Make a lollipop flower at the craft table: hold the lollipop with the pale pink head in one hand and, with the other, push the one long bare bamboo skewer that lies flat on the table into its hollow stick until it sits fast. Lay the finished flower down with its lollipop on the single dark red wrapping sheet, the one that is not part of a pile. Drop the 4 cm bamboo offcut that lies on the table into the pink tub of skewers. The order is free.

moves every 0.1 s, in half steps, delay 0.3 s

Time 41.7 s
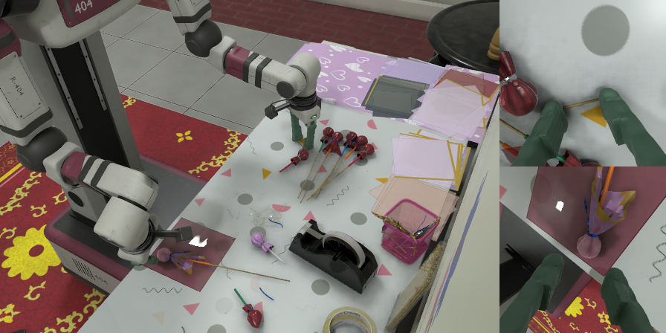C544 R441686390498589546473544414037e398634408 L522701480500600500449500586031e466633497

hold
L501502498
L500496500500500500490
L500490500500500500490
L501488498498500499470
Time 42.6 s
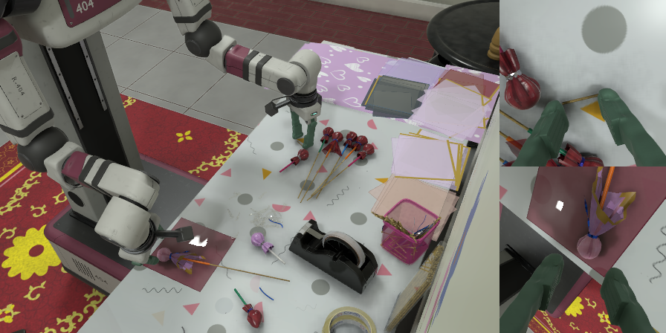C544 R441686390498589546473544414037e398634408 L522699480500600500449500586030e465633498

L511502488472500485500
L509504487472500485500
L508502489474500484500
L508502489474500484500
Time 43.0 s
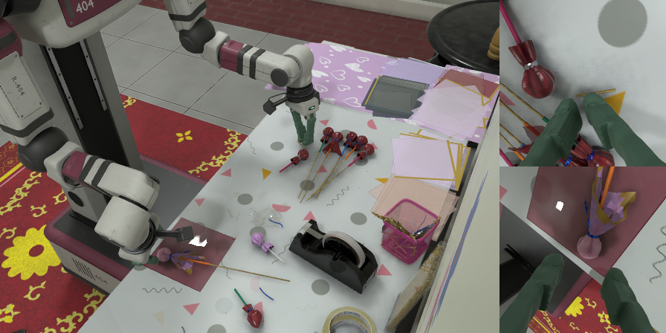C544 R441686390498589546473544414037e398634408 L524699477511598482451521584000e460634504

L508504489474500484500
L507508490478500487500
L503512492486500492500
L496516495
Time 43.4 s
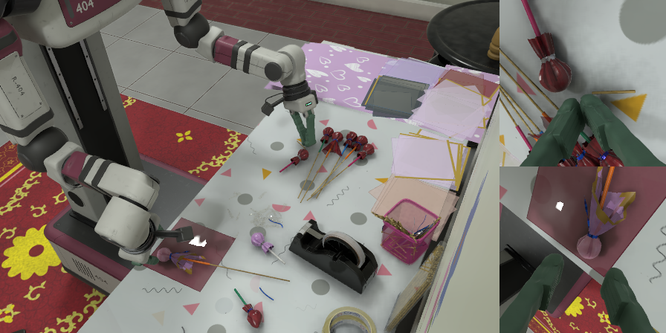C544 R441686390498589546473544414037e398634408 L526699474523589461455546577000e456633512

L497512498
L498506499
hold
hold
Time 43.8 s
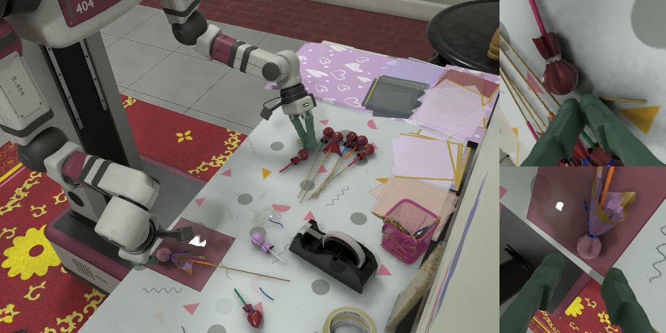C544 R441686390498589546473544414037e398634408 L527700473528584453457554572000e455633513

hold
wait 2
L500504503
hold
hold
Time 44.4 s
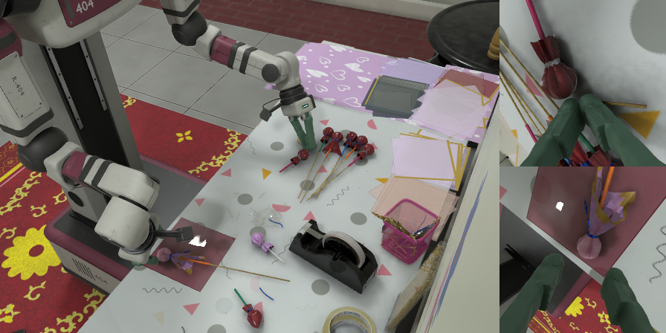C544 R441686390498589546473544414037e398634408 L526701473528584453457554572000e455633512

L500504500
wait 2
L501506498
L501508498
L501510498
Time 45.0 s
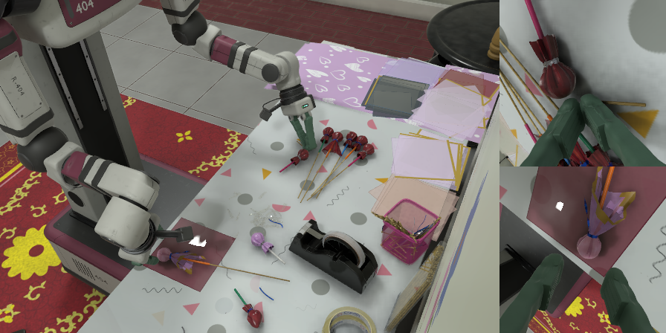C544 R441686390498589546473544414037e398634408 L526701473528584453457554572000e455633513

L499510502502500501500
L498510503505500503500
L495510507509502504500
L491510509513508506500
